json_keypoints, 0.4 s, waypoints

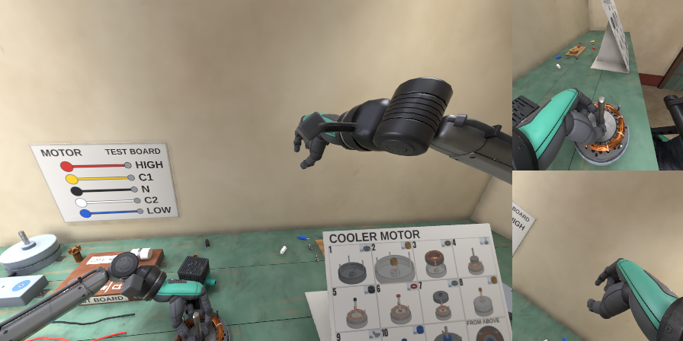R 518 -146 1248, 57 10 -82, 80 14 58, 17, tips 15 24 125, 15 70 126, 6 43 73, -10 40 66, -21 39 60. L 390 91 879, -50 -29 -81, -51 86 1, 6, tips 15 -32 124, 15 -62 125, 7 -45 63, -10 -43 56, -22 -42 51. Base. Camera 137 -9 1367, 92 -9 -37, -9 -100 1
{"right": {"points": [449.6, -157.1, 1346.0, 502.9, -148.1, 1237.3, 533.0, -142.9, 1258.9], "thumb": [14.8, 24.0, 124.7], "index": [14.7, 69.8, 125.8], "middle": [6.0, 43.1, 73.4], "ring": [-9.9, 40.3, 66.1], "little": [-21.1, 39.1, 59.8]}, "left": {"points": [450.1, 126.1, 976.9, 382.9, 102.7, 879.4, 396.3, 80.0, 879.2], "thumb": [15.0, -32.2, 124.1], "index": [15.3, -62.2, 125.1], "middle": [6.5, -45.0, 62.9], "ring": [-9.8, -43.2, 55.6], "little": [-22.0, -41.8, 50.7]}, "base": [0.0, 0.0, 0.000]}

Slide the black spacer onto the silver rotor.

{"right": {"points": [449.7, -157.3, 1345.9, 503.0, -148.3, 1237.2, 533.1, -143.1, 1258.8], "thumb": [14.8, 24.1, 124.7], "index": [15.2, 70.0, 125.6], "middle": [5.8, 43.3, 73.8], "ring": [-10.0, 40.4, 65.8], "little": [-20.8, 39.1, 59.9]}, "left": {"points": [450.3, 126.2, 977.3, 382.9, 103.2, 879.7, 396.7, 79.6, 879.5], "thumb": [14.9, -31.1, 124.1], "index": [15.4, -63.4, 125.1], "middle": [6.5, -44.8, 63.0], "ring": [-9.9, -42.6, 55.9], "little": [-21.6, -41.8, 50.7]}}
